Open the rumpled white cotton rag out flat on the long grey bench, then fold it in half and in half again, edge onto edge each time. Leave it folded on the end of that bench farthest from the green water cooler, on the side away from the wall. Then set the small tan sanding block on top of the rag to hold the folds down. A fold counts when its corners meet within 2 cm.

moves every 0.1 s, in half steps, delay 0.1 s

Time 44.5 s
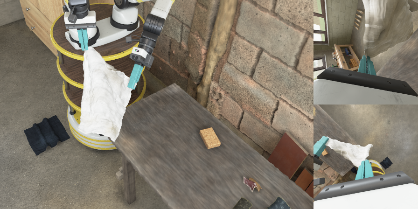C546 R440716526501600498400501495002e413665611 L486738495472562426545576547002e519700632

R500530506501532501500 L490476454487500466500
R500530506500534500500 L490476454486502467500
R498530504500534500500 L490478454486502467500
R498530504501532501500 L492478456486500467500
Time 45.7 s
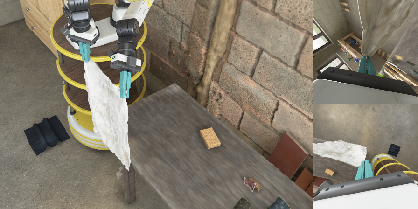C546 R440729527500600500408500540002e414664612 L482729475498553415577555533002e497701619

hold
hold
R501496504 L501496504
R503496506 L503496506
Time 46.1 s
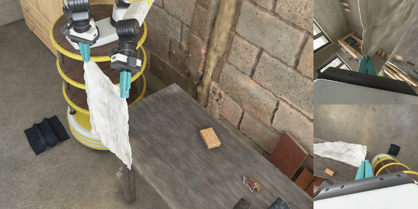C546 R440729527500600500408500540002e414664612 L482729475498553415577555533002e497701619

hold
L501498504
hold
hold
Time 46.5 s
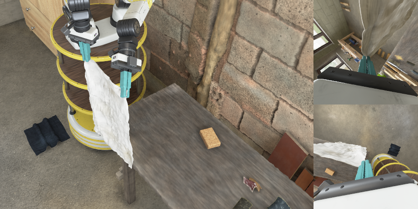C546 R440729527500600500408500539002e414664612 L482729475498553415577555533002e497701619

hold
hold
hold
hold
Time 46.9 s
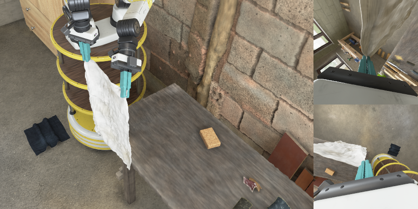C546 R440729527500600500408500539002e414664612 L482729475498553415577555533002e497701619

hold
hold
hold
hold
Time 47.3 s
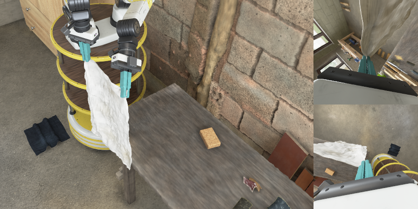C546 R440729527500600500408500539002e414664612 L482729475498553415577555533002e497701619

hold
hold
hold
hold
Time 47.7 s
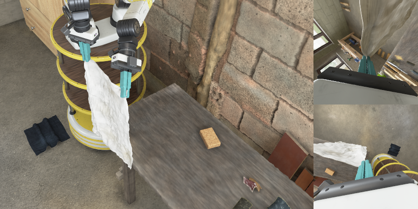C546 R440729527500600500408500539002e414664612 L482729475498553415577555533002e497701619

hold
hold
hold
hold
hold
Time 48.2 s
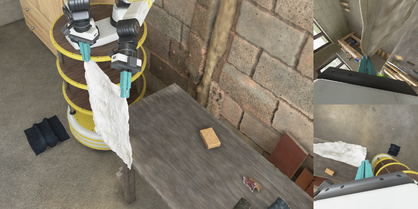C546 R440729527500600500408500539002e414664612 L482729475498553415577555533002e497701619

hold
hold
hold
hold
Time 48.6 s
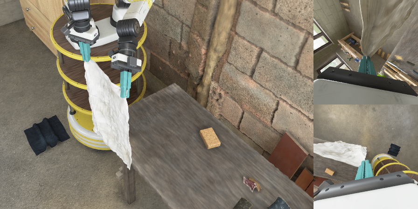C546 R440729527500600500408500539002e414664612 L482729475498553415577555533002e497701619

hold
hold
hold
R501508504500502500500 L501508504
R503522506500504500500 L503522506501500499500
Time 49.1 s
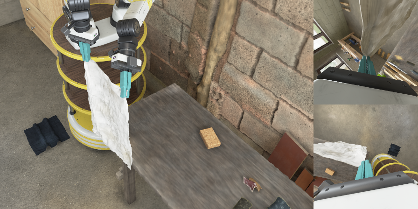C546 R440730527500600500408500540002e414664612 L482730475498553415577555533002e497701619

R504544507500508500500 L504542507
R504560507500510500500 L505560509504500499500
R510574510499512499500 L508576512507500499500
R514582515499514499500 L514584515508500500500
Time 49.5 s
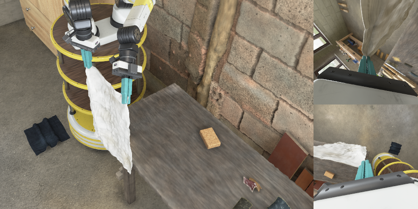C546 R441743528500600500411500546002e414664612 L483743476499556417577553535002e499703619

R525574523499514501500 L525574523508500500500
R539562532499514501500 L538560535511500498500
R554546546500516500500 L554544548513500496500e546504517
R565534555499514499500 L563534556514500498500
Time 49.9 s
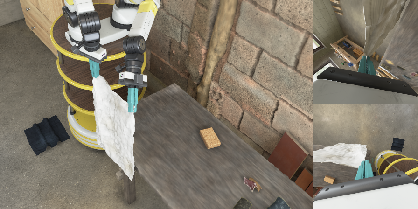C546 R449757535500600500417500556002e417664613 L491757482500563422578549539002e506703622

R569528559499512499500 L569530559514498498500
R569530559500512497500 L567534560514498498500
R567538555500512497500 L567540557513498496500
R566544553500510497500 L565544555513500496500
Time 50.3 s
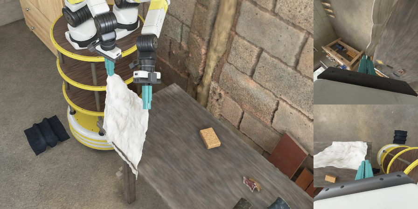C546 R465765547501600500423501564002e421663617 L506765495502570429578543545002e516701629

R563550553500508497500 L563548553513498496500
R562552554500506494500 L562552552513498496500
R562554552500506494500 L560554553511498495500
R561554550500506494500 L560554553511498495500
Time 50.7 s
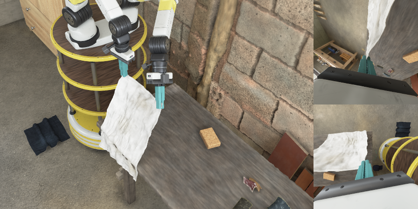C546 R479777558504600500426503568002e427664617 L520777506505576436579537549002e524701635

R561554550499506496500 L562554552511498495500
R562554552499506496500 L560556553513498496500
R562554552500506494500 L559556552513498496500
R558554550500504494500 L561554550511498495500
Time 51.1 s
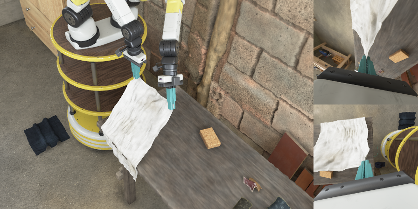C546 R492790569507600499430505571002e437667617 L534790517508582443579530553002e530703639

R556554549500504494500 L556554549510498496500
R555556547499504496500 L555554547509498495500
R554556543499504496500 L554556546509498495500
R551556543500504494500 L549556544507498496500e528528509
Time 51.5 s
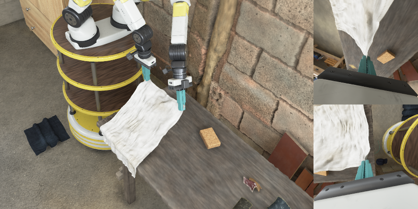C546 R505802579509600499432507573002e448672617 L547802527511585449579523556002e535706642

R550558541500502494500 L548556543507498496500
R550558541500502494500 L548556543507498496500
R550556541499504493500 L550558541507498496500
R550556541 L548556543506498495500
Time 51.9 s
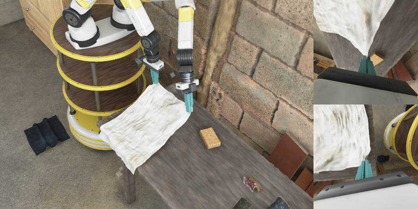C546 R516816588513599499434510574002e460679617 L558816536514587453579518558002e541711644

R550558541499502496500 L548556543506498495500
R547556541500502494500 L547556541507498496500
R544552538500502494500 L547552538507498496500
R541548533499502496500 L541546535504500496500
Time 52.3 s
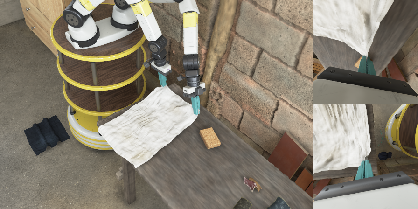C546 R528830598516599498435512575002e472687620 L570830546518589458579513560002e545717646

R536542530 L534540531503500497500
R530536526500502497500 L530534526503498497500
R525530523 L525530523503498497500
R523526519 L522526521503500497500
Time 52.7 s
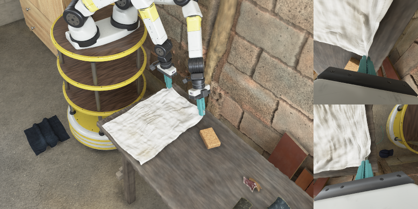C546 R535837603517598498436513576002e480695623 L576837551519590460579511561002e548721647

R521524519 L521522519
R518520516 L516520518
R510514510 L511514512501498499500
R505508506 L505506506
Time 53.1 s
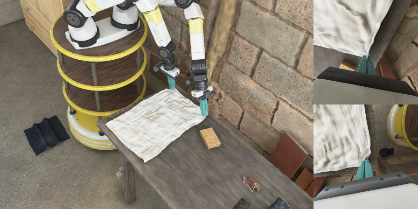C546 R539842606517599498436513576002e484699625 L580841555520590461579510561002e550725648

L500500503501500499500
hold
L499498501
hold
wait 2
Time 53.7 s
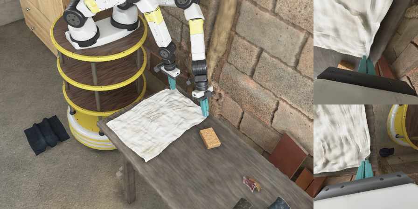C546 R539842607517598498436513576002e485700625 L581842555520590461579509561002e550725648

R497498500 L496498498
R496498498 L494498497
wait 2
R497498500500500500528 L496498501500500500528
hold
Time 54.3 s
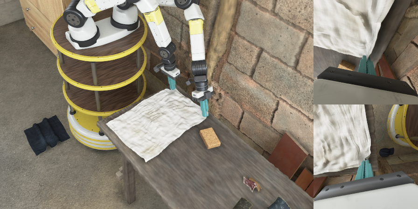C546 R539842607517598498436513576002e484700625 L581842554520590461579509561002e550725648

hold
hold
hold
hold
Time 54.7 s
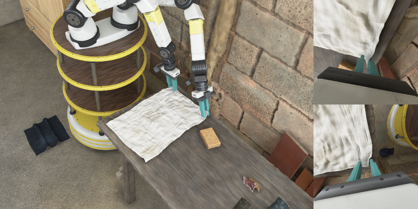C546 R539842606517598498436513576030e484700625 L580842554520590461579509561030e550725648

hold
hold
R496498504 L503498503
R495498510 L507496504
R491496517 L512494507
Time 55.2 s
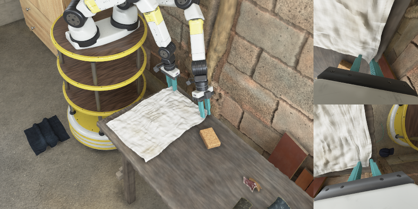C546 R539842607517598498436513576030e484699625 L582842555520590461579509561030e550725648

R488492522 L518492511
R488482525 L521484511
R488474522500498500500 L520476509
R490468515499492501500 L511470506
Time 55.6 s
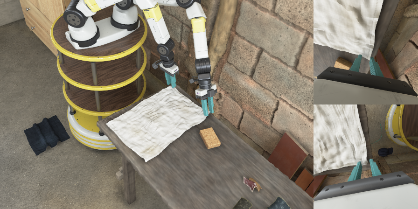C546 R536838613517598498435513575030e483695629 L587838557520590461579509561030e552725652

R494470508497486503500 L504472504
R497478503497480503500 L499478501
R500486500497474503500 L497488500500500497500
R500492497496468504500 L496494498
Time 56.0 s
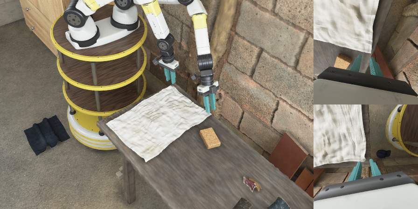C546 R536834613516599498425513565030e481692630 L587835557520590461579508561030e552722653

R502498496494466505500e501508483 L494496500
R500500497494466505500e502510482 L494498500
R500498497496464504500e502510487 L494498500500500497500
R500498497496464504500e503510489 L494498500
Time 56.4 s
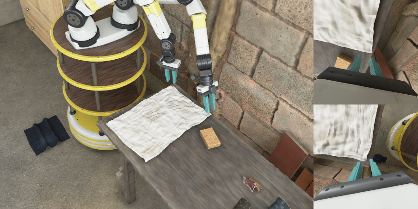C546 R537834612512599498410512542030e481693628 L586834557521590461579508561030e551721652

R500500497494466505500 L494498500
R500500497494466505500 L494498500499500499500
R500498497496466504500 L494498500
R499498496496466504500 L494498500500500497500
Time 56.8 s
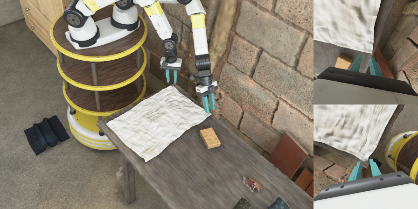C546 R537834611509600497402510516030e481694626 L586834557522589461579507561030e550720652

R500500497494464505500 L494498500
R501498499494464505500 L493498498
R500498497496466504500 L494498500500500497500
R500498494496466504500 L494498500
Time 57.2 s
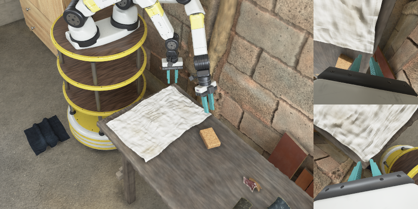C546 R538834610506600495401505485030e481695625 L585834556524589461579505561030e549719650

R500498497494466505500 L494498500
R501500499493466504500 L494498500
R500500497494466503500 L494496500500500497500
R499498496496466504500 L494496500
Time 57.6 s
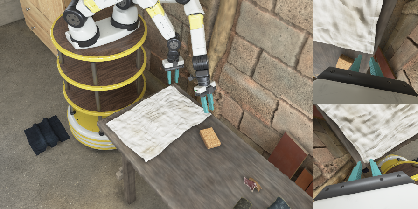C546 R539834610505600492407501463030e482696625 L584834556524589461579505561030e548719649

R500498497496466504500 L494498500
R501500499496470504500
R500500497496474504500 L494498500500500497500
R499498499497482503500
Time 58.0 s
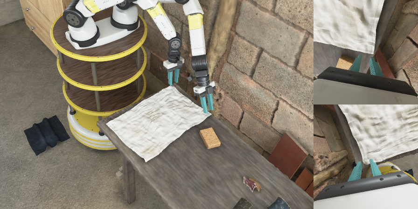C546 R539835609503599490419497442030e482697624 L584835556526589461579504561030e547718648

R497498500499490501500
hold
R499498501500498500500
hold
